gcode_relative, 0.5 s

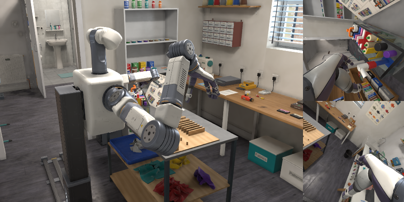R 319 -422 526, 0 0 -100, 100 0 0, 96, tips 15 -12 123, 21 106 124, 4 106 125, -13 107 122, -28 104 102. L 528 625 246, -68 25 -69, -36 -93 3, 45, tips 15 -5 124, 15 -88 125, 7 -43 71, -10 -41 62, -22 -40 55. Base. Camera -343 -1242 869, 45 83 -33, 88 -48 -1

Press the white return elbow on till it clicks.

T2 G91 G1 X-4.8 Y-6.4 Z3.9 A-5.4 B-15.4 C1.0 S45.3
T2 M100 (middle) 0.0 0.5 1.7
T2 M100 (ring) 0.1 1.0 2.1
T2 M100 (little) 1.4 2.5 3.0
